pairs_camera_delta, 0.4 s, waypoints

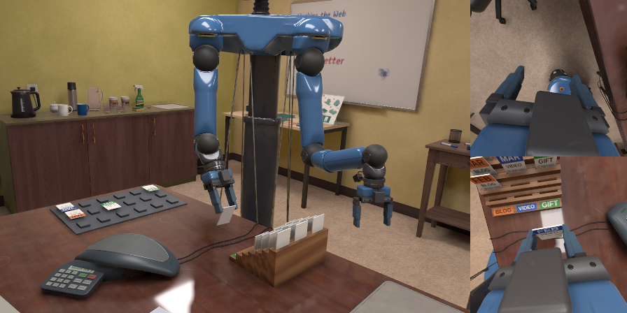R -29 167 1219, 28 93 -22, -73 6 -68, 53. L 453 217 1248, 1 99 16, -99 3 -10, 94. Base. Camera 598, 3 -97 -25

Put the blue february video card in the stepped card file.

R: position x=+126 y=+14 z=-52 rotation rx=-14.9 ry=+1.5 rz=-11.8 grip=-4 | L: position x=+0 y=+0 z=+0 | base forward=+0 left=+0 turn_left=+0.0
